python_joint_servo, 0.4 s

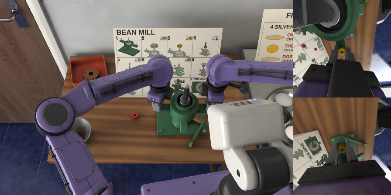R joints 119 43 69 115 -42 -97 18, 432 -128 132, 0 0 -100, -98 20 0, 27. L joints 117 27 69 102 -39 -94 -26, 464 58 134, 0 0 -100, -84 54 0, 26. Torso joints 627. Base. Camera -34 160 979, 54 -6 -84, -16 -99 -3
right.servo_j([2.081, 0.745, 1.196, 2.013, -0.728, -1.685, 0.310])
right.gripper.move(0.027)
left.servo_j([2.051, 0.472, 1.208, 1.777, -0.685, -1.641, -0.462])
left.gripper.move(0.026)
torso.move(0.627)
base.move(0.000, 0.000, 0.000)

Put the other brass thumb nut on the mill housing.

right.servo_j([2.281, 0.666, 0.976, 2.010, -0.660, -1.504, 1.288])
right.gripper.move(0.000)
left.servo_j([1.841, 0.518, 1.431, 1.770, -0.752, -1.851, -1.446])
left.gripper.move(0.000)
